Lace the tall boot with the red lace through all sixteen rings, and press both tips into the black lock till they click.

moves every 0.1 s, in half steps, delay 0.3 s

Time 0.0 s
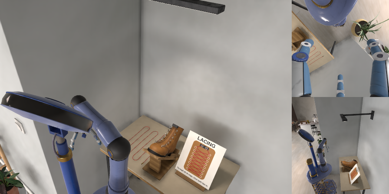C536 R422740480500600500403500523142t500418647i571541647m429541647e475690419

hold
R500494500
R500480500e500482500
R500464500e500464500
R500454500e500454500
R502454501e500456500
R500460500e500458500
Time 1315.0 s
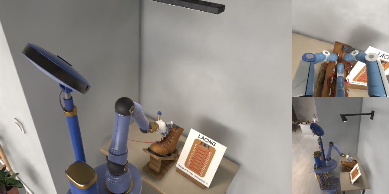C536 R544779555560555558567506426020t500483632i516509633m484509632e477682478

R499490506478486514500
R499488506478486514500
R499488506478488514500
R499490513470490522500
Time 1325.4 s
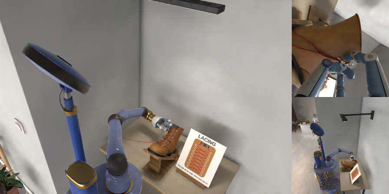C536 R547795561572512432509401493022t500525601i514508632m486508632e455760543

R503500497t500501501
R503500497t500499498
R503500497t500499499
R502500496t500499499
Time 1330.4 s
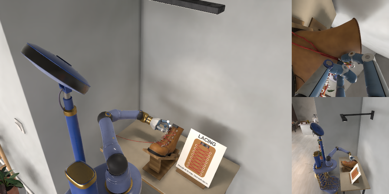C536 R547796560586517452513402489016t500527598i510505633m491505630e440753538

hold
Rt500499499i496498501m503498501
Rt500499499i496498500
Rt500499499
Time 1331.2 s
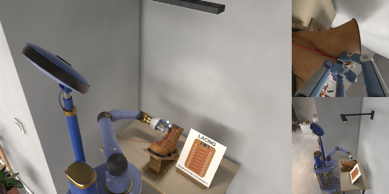C536 R547796560586517452513402489014t500527598i508503634m492504631e440753538

Rt500500502
Rt500500502
hold
Rt500500498
Rt500499499m501500500
Rt500499499
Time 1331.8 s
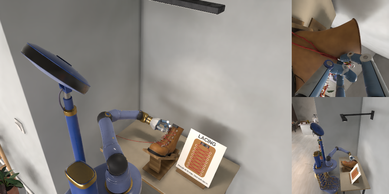C536 R547796560586517452513402489014t500527600i508504634m492504631e440753538

R506502496t500500499
R503500499
R499500502t500501500
R494504504
R492504503t500500501
Rt500500502m502499499
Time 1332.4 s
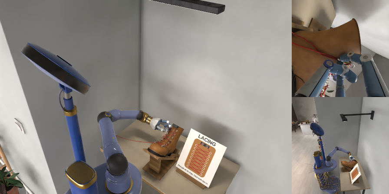C536 R547796560586517452514402489015t500527598i508504634m491504631e440753538

hold
Rt500500499
hold
R500500500
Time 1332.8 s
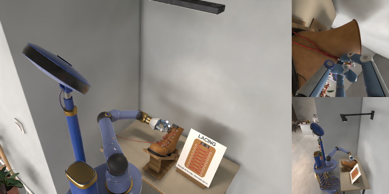C536 R546796561586517452514402489015t500527600i508504634m491504632e439753538

hold
hold
hold
hold
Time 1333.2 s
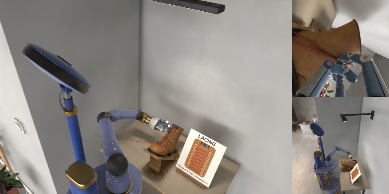C536 R546796561586517452514402489015t500527598i508504634m491504632e439753538

R505510498
R509516495
R507512494
R503506497t500500499
Rt500499499
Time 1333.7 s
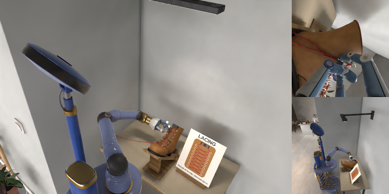C536 R547798560586517452514402489015t500527598i507504634m491505632e440754539

hold
hold
Rt500481526i501500499m501498501
R503502497t500458536i507503499m496501501
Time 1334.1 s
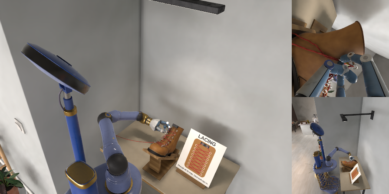C536 R547799560586517452514402489014t500526597i507505634m491506632e440754539

Rt500462529i509505498m494502501
Rt500474514i509505499m492503501
Rt500487506i503502500m493503501
Ri500500501
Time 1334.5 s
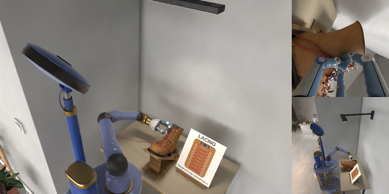C536 R547799561586517452514402489004t500496627i512507633m489507632e440754539

Rt500494503m494502502
Rt500494503
Rt500494503m497501502
R500500500
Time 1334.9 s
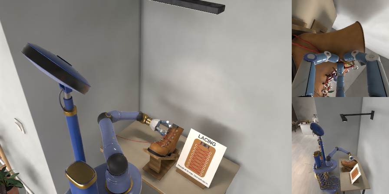C536 R547799560586517452514402489017t500486631i515509633m484509632e440754539

R497498501t500495504
R495498502500502500500t500497502i499500499m498501501
R492498503500504500500t500503499i496498498m503499499
R493498506t500502499i499500500m503499500
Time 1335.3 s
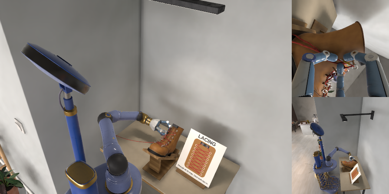C536 R546799561586517452514402489021t500481634i515508633m482509633e440754539

R494498504498504499500t500502499i501500500
R492498503i502501501
R494498504499504502500m501500500
hold
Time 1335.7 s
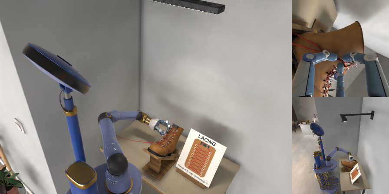C536 R545798562585517449513401489018t500483633i514508632m485509633e441755539

R500500500500500500500
hold
hold
Rt500504504
